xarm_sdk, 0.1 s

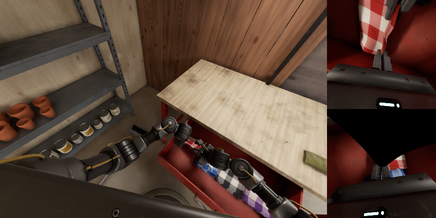R 443 -122 717, 46 38 -80, 84 -47 26, 4. L 488 -41 718, 25 -8 -97, -85 47 -25, 4. Base. Camera 125 14 1459, 63 12 -77, 18 -98 0
right.set_servo_cartesian([443.4, -121.5, 716.7, 162.0, -32.6, 70.7])
right.set_gripper_position(33)
left.set_servo_cartesian([487.9, -40.8, 718.3, -165.2, 2.8, -118.2])
left.set_gripper_position(33)
base.move(0.0, 0.0, 0.0)

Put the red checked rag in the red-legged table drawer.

right.set_servo_cartesian([435.0, -117.4, 706.6, 165.0, -32.9, 69.6])
right.set_gripper_position(17)
left.set_servo_cartesian([480.5, -36.5, 709.3, -167.7, 2.7, -118.3])
left.set_gripper_position(10)
